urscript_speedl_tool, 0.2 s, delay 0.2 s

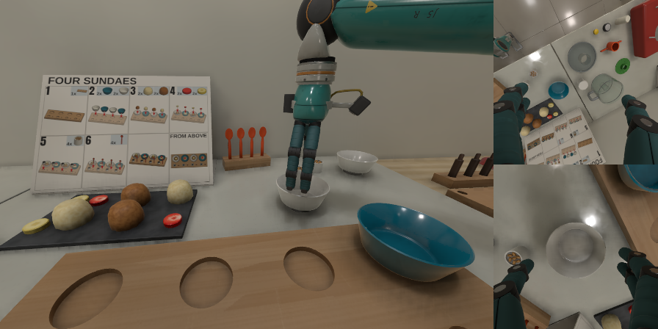R 110 134 318, 1 100 1, -40 1 -92, 120, tips 0 -69 146, 12 68 147, -12 68 147. L -512 -128 6, -18 97 19, -90 -24 37, 126, tips 0 75 145, 12 -74 147, -12 -74 147. Base. Head -7 22. Camera 222, 0 37 93, 100 0 0

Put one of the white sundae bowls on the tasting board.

speedl(in_tool([0.005, -0.002, 0.067, 0.00, 0.00, 0.00]), a=5) # right
rq_move(13) # right
set_thumb([0.000, 0.000, 0.000]) # right
set_index([0.000, 0.000, 0.000]) # right
set_middle([0.000, 0.000, 0.000]) # right
speedl(in_tool([0.000, 0.000, 0.000, 0.00, 0.00, 0.00]), a=5) # left
rq_move(0) # left
set_thumb([0.000, 0.000, 0.000]) # left
set_index([0.000, 0.000, 0.000]) # left
set_middle([0.000, 0.000, 0.000]) # left
set_base([0.000, 0.000, 0.00])
set_head([0.00, 0.00])
